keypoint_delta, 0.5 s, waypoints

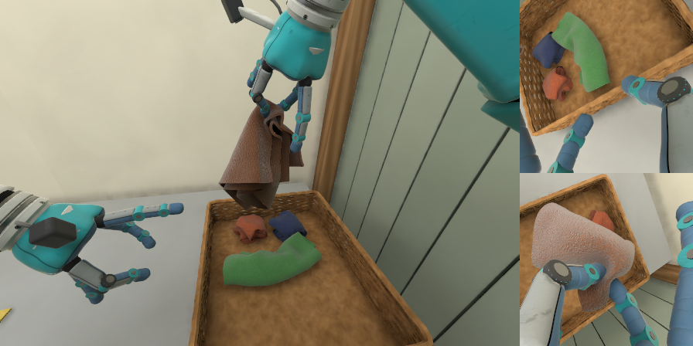R 20 56 314, -28 85 45, 85 0 53, 3, tips 0 -9 121, 76 0 122, 0 7 118, -75 0 122. L -173 243 183, 65 73 23, 34 -1 -94, 40, tips 0 26 123, 96 0 109, 0 -27 124, -96 0 109. Base. Head 9 29. Camera 512, 0 48 88, 100 0 0

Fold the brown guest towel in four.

R500500500504500502497500498t500519487i500500500m500478482r500500500 L496538507544438533525448534t500500500i500500500m500501500r501500501 B500500500 E500501
